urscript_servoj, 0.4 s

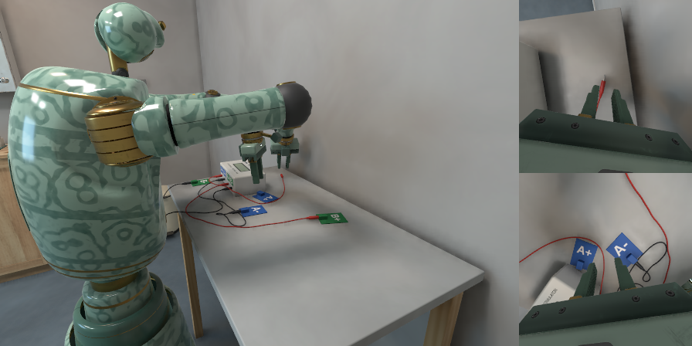R joints 109 15 -99 104 -122 100 -79, 458 -17 101, 9 -4 -100, -67 -74 -3, 33. L joints 105 10 -114 51 -121 96 -99, 670 183 56, 12 32 -94, 92 -38 -1, 24. Torso joints 241. Base. Camera 101 -782 400, 41 86 -32, 90 -44 -3
servoj([1.8954, 0.2586, -1.7283, 1.8202, -2.1276, 1.7536, -1.3809]) # right
rq_move(178) # right
servoj([1.8379, 0.1685, -1.9954, 0.8944, -2.1055, 1.6794, -1.7293]) # left
rq_move(200) # left
set_torso([0.241])
set_base([0.000, 0.000, 0.0000])

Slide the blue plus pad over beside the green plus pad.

servoj([1.7682, 0.1437, -1.6634, 1.5352, -2.1264, 1.7368, -1.0819]) # right
servoj([1.8382, 0.1698, -1.9951, 0.8968, -2.1058, 1.6787, -1.7279]) # left
set_base([0.000, 0.000, 0.0002])
